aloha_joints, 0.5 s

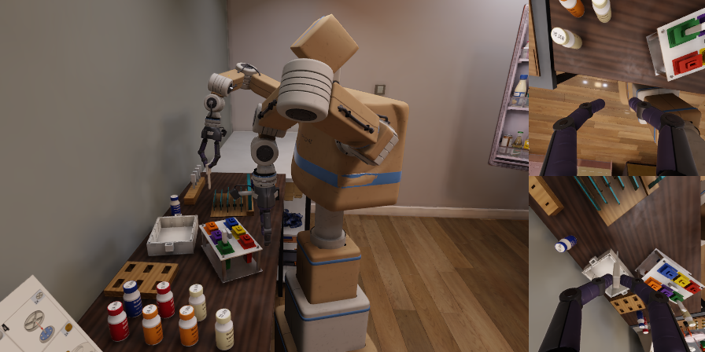R joints 122 47 -113 115 -70 13 23, 397 -281 260, 16 13 -98, -70 71 -2, 6, tips 0 -12 145, 0 10 146. L joints 126 33 -121 137 -62 13 -86, 279 235 221, -1 0 -100, -9 -100 0, 34, tips 0 26 146, 0 -25 146. Torso joints 608. Base. Camera 438 1014 683, -19 -92 -35, -98 20 -1
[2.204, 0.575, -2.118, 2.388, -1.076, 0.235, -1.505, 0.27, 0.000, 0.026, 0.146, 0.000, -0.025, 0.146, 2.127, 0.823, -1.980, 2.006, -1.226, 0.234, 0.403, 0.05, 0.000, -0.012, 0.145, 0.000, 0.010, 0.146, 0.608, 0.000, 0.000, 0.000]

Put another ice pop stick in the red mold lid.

[2.203, 0.576, -2.119, 2.389, -1.076, 0.233, -1.506, 0.28, 0.000, 0.025, 0.146, 0.000, -0.025, 0.146, 2.067, 0.533, -1.867, 2.076, -1.125, 0.246, 0.417, 0.00, 0.000, -0.001, 0.140, 0.000, -0.007, 0.138, 0.608, 0.000, 0.000, 0.000]
